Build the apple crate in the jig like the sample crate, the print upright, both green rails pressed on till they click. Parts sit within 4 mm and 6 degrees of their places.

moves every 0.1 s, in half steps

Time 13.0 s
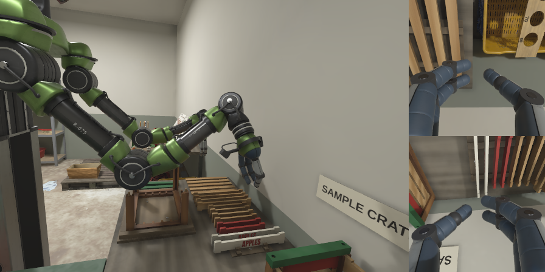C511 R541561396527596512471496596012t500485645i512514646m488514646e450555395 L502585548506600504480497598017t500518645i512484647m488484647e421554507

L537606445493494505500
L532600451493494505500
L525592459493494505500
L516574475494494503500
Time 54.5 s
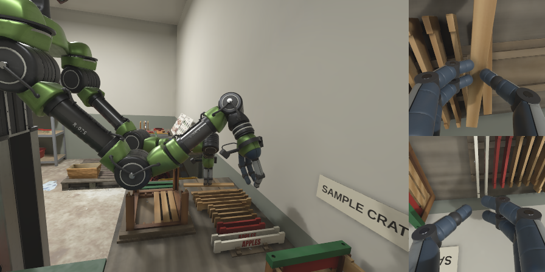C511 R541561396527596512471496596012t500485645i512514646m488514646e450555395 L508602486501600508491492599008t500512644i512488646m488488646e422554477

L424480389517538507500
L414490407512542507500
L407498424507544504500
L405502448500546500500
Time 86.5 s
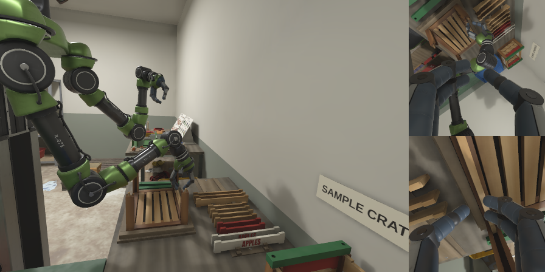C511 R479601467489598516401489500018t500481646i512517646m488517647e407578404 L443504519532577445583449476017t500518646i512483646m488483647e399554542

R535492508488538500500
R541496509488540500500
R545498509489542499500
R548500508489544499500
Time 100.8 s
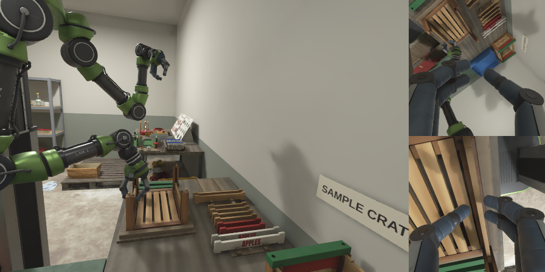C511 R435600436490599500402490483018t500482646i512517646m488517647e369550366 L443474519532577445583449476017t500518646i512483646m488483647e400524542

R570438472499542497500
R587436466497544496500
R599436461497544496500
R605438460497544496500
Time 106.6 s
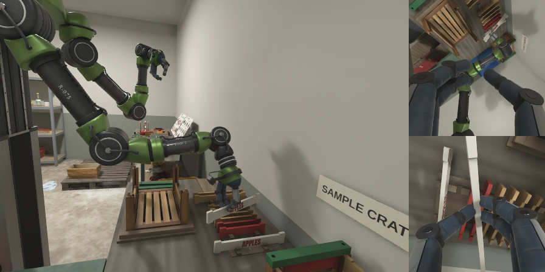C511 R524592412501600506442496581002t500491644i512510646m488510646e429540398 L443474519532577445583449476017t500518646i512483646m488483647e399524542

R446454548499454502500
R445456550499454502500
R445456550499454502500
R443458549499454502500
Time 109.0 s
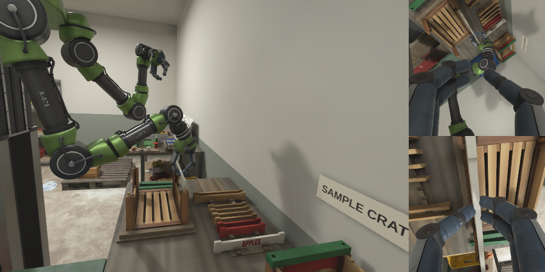C511 R480576445489599502404490474002t500490644i512510646m488510646e402551396 L443474519532577445583449476017t500518646i512483646m488483647e399524542

R503516495506500506500t500526485
R504518493505500503500
R499514493
R499510493
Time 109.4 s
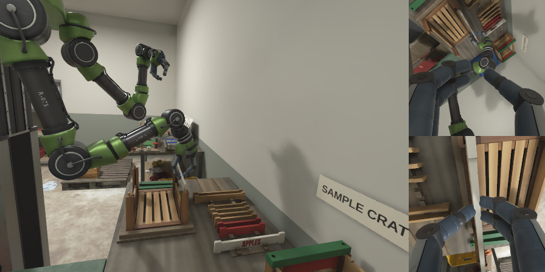C511 R481579445487599504404489473002t500490644i512510646m488510646e402551395 L443474519532577445583449476017t500518646i512483646m488483647e399524542

R498506495498500499500
R499504497496500498500
R498504499492500498500
R498506499492500498500
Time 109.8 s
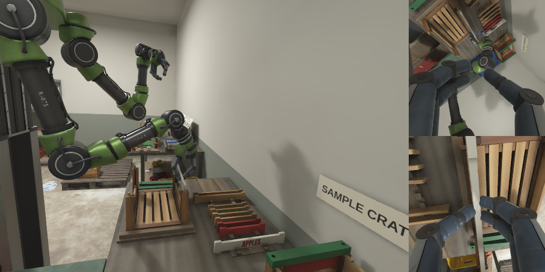C511 R481580445488599501404489474002t500490644i512510646m488510646e402551395 L443474520532577445583449476017t500518646i512483646m488483647e399524542

hold
hold
hold
R497510496
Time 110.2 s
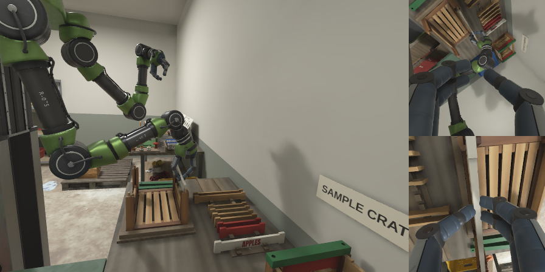C511 R481580445489599500404489474002t500490644i512510646m488510646e402551395 L443474520532577445583449476017t500518646i512483646m488483647e399524542

R497524496
R499550497
R499566497
R499572497
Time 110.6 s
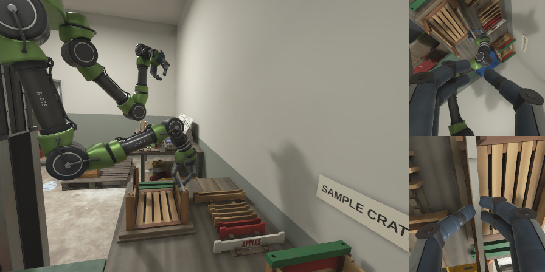C511 R481587445489599499404489474002t500490644i512510646m488510646e400551394 L443474519532577445583449476017t500518646i512483646m488483647e400524542

R497564496
R497546496t500525486m500475487
R496530498
R499516497
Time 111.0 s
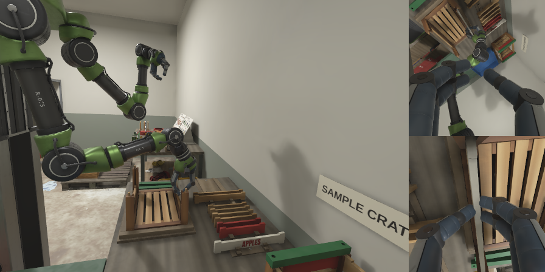C511 R481597445489599499404489474002t500490644i512510646m488510646e398551393 L443474519532577445583449476017t500518646i512483646m488483647e399524542

hold
R499500497
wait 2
Rt500513494i500487494m500487494
Rt500499500i500499500m500499500
Rt500498500i500501500m500501500
Rt500498500i500503500m500503500
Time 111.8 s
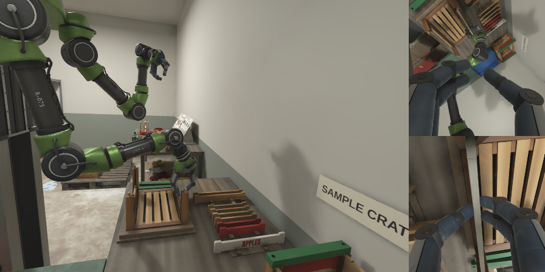C511 R481597445489599500404489474007t500488645i512511646m488511647e398551393 L443474519532577445583449476017t500518646i512483646m488483647e400524542

Rt500497500i500504500m500504500
Rt500496500i500505500m500506500
Rt500495500
Rt500496501m500503500
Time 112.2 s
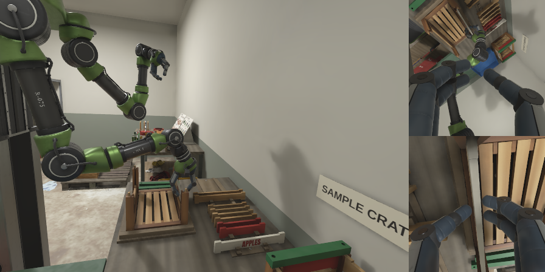C511 R481597445489599500404489474016t500483645i512516646m488517647e398551393 L443474519532577445583449476017t500518646i512483646m488483647e399524542

hold
hold
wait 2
R496492498
R496480498501502498500
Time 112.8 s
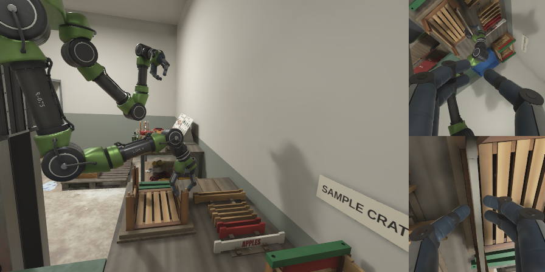C511 R481597445489599500404489474018t500482646i512517646m488517647e398551393 L443474519532577445583449476017t500518646i512483646m488483647e399524542

R498472499500508500500
R502474496500518500500
R514476492497528501500
R527480485497536501500
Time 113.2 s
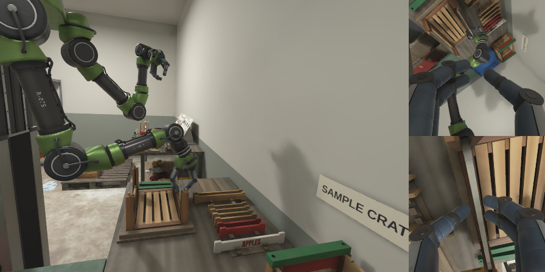C511 R482592444489599500402489485018t500482646i512517646m488517647e399551394 L443474519532577445583449476017t500518646i512483646m488483647e399524542

R544482479497540501500
R558488470496544498500
R566494463496546498500
R570500456496548498500
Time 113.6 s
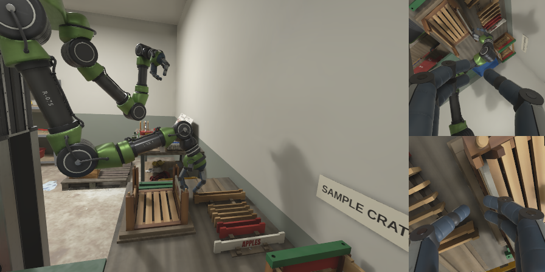C511 R492591440489599502401489512018t500482646i512517646m488517647e406549397 L443474519532577445583449476017t500518646i512483646m488483647e399524542

R573506451496548498500
R573512447495548497500
R571518441495548497500
R570520436497548496500
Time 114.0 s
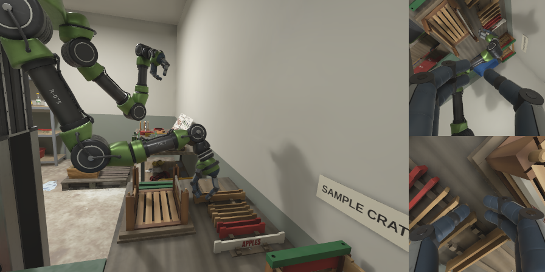C511 R505593431491600502409491540018t500482646i512517646m488517647e415546399 L443474519532577445583449476017t500518646i512483646m488483647e399524542

R567522432497548496500
R565524428497548496500
R564524426497548496500
R563526423497548496500
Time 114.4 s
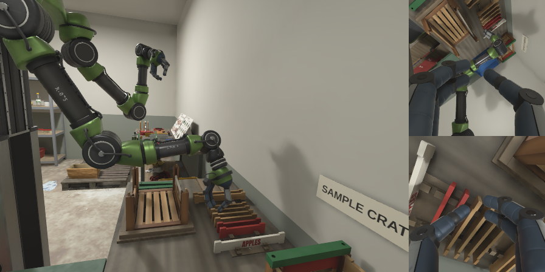C511 R517597419493600503424493564018t500482646i512517646m488517647e425542399 L443474519532577445583449476017t500518646i512483646m488483647e399524542

R563524423497548496500
R560524424497548496500
R557524426499546497500
R552524431499546497500
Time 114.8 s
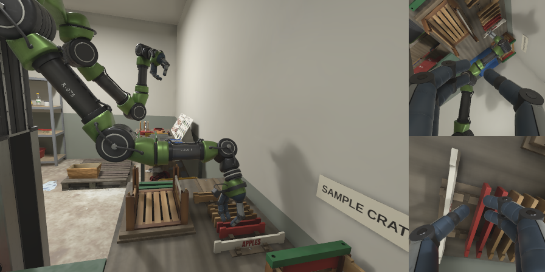C511 R528602406495600504445494583018t500482646i512517646m488517647e436536397 L443474519532577445583449476017t500518646i512483646m488483647e399524542

R545524438499546497500
R536522451499544497500
R522520469499538497500
R510514482499530497500
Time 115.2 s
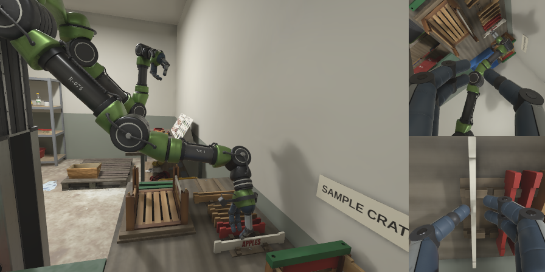C511 R535606398498600505468495595018t500482646i512517646m488517647e447528396 L443474519532577445583449476017t500518646i512483646m488483647e399524542

R499508493499520497500
hold
R496500498500504500500
hold
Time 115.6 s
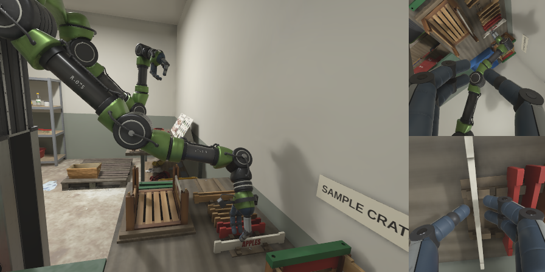C511 R534607398499600505474495597018t500482646i512517646m488517647e449526396 L443474519532577445583449476017t500518646i512483646m488483647e399524542

R498498499
hold
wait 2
R497498501
hold
